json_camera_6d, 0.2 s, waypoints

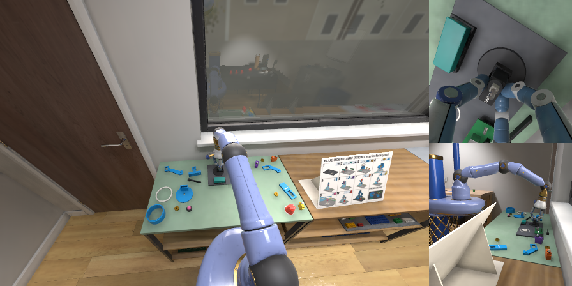R 35 156 978, 2 84 54, -6 -54 84, 11, tips 0 -25 152, 6 6 146, -6 6 145. Base. Camera 1623, 0 -75 -66
{"arm": {"position": [0.035, 0.156, 0.978], "rotation": [-0.998, 0.051, -0.037, -0.058, -0.536, 0.842], "gripper": 0.011, "thumb": [0.000, -0.025, 0.152], "index": [0.006, 0.006, 0.146], "middle": [-0.006, 0.006, 0.145]}, "base": [0.000, 0.000, 0.000]}

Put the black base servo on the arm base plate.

{"arm": {"position": [0.035, 0.162, 0.983], "rotation": [-0.998, 0.052, -0.036, -0.059, -0.536, 0.842], "gripper": 0.000, "thumb": [0.000, -0.007, 0.146], "index": [-0.006, -0.005, 0.136], "middle": [0.005, -0.005, 0.137]}, "base": [0.000, 0.000, 0.000]}
